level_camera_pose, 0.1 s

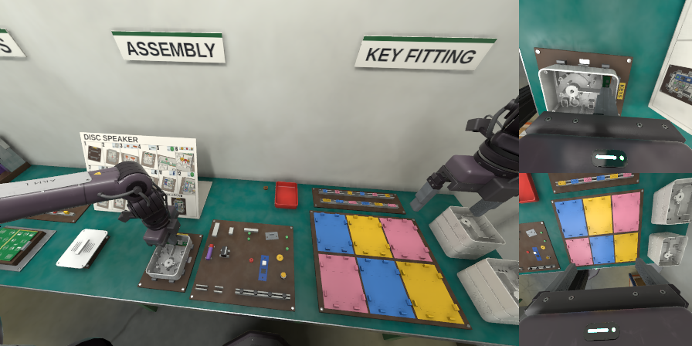R 393 342 238, 0 100 0, 99 0 -11, 110. L -284 609 295, 0 100 0, 9 0 100, 0. Base. Camera 647, 0 71 70, 100 0 0
R598585310500600500599500489110 L429652324500600500509500600000 B500500500

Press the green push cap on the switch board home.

L429654324500600500509500600000
